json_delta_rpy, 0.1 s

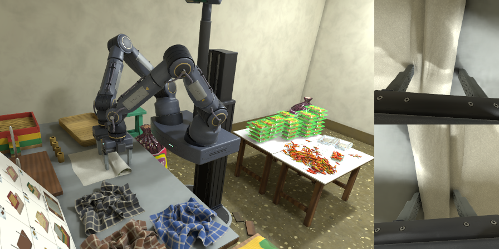R 468 -32 796, 0 0 -100, 100 -4 0, 61. L 474 99 795, 0 0 -100, -100 5 0, 85. Base. Camera 836 997 1390, -57 -72 -39, -80 59 7

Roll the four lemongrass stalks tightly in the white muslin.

{"right": {"position": {"x": 0.3, "y": 0.0, "z": 0.3}, "grip": 0.52}}
